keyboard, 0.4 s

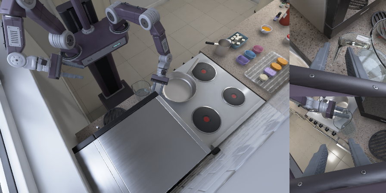R -372 639 503, 79 59 15, -2 28 -96, 45. L 18 921 494, -28 61 -74, -95 -4 32, 35. Camera 998, -5 88 48, 100 6 0

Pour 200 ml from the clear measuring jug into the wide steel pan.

L> x29
